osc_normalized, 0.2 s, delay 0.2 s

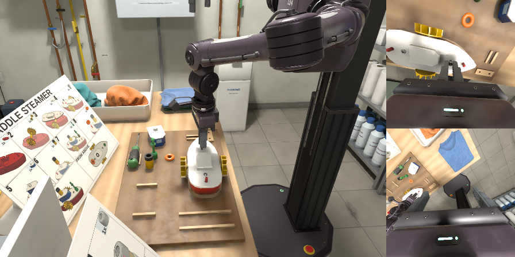R 396 -151 437, 0 0 -100, -53 -85 0, 110. L 418 211 94, 0 0 -100, 13 -99 0, 10. Base. Camera 498 950 615, -6 -84 -53, -100 7 0

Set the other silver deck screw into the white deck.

[0.000, 0.000, 0.000, 0.000, 0.000, 0.000, -1.00, -0.001, 0.000, -0.009, 0.000, 0.000, 0.000, 1.00, 0.000, 0.000, 0.000]
